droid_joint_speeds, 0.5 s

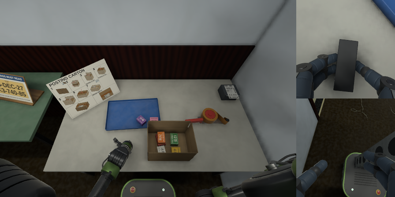R joints -106 -58 125 30 -100 -13, -37 -286 115, -58 2 -81, -19 97 15, 67, tips 0 -43 145, 12 41 146, -12 41 147. L joints -23 -27 103 -8 -32 161, 358 162 28, 23 27 -93, 77 -64 1, 26, tips 0 22 145, 12 -21 147, -12 -22 147. Torso joints 724. Base. Head 0 55. Camera 103 -1 959, 57 0 -82, 0 -100 0

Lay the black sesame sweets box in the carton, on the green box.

[0.00, 0.00, 0.00, 0.00, 0.00, 0.00, 0.46, 0.000, 0.000, 0.000, 0.000, 0.000, 0.000, 0.000, 0.000, 0.000, 0.00, -0.04, 0.20, 0.03, -0.16, -0.03, 0.92, 0.000, 0.000, 0.000, 0.000, 0.005, -0.001, 0.000, 0.004, -0.002, 0.000, 0.000, 0.000, 0.000, 0.00, 0.00]
